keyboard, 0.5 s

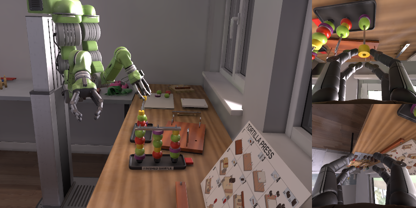R -246 339 944, 25 72 -65, 93 0 36, 44, tips 18 -30 147, 18 30 147, -18 30 146, -18 -30 147. L -44 387 1425, 52 85 -9, 17 0 99, 24, tips 19 20 147, 18 -20 147, -18 -10 144, -18 10 144. Base. Camera 585, 1 29 96, 100 -2 0

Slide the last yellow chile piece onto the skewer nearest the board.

L> a1 f75 x15
